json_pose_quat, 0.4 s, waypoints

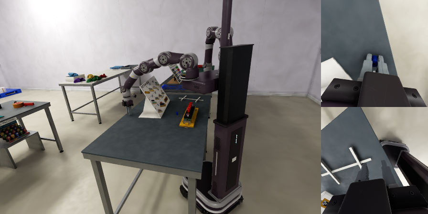R 318 -260 123, 0 0 -100, -94 -34 0, 34. L 495 488 18, 0 0 -100, 98 17 0, 16. Base. Camera -777 921 569, 80 -47 -36, -53 -85 -7
{"right": {"position": [0.318, -0.260, 0.123], "rotation": [0.000, -0.820, 0.573, -0.001], "gripper": 0.034}, "left": {"position": [0.495, 0.488, 0.018], "rotation": [0.001, 0.642, 0.766, -0.001], "gripper": 0.016}, "base": [0.000, 0.000, 0.000]}

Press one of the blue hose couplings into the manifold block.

{"left": {"position": [0.496, 0.488, 0.042], "rotation": [0.001, 0.642, 0.766, 0.000], "gripper": 0.000}, "base": [0.000, 0.000, -0.001]}
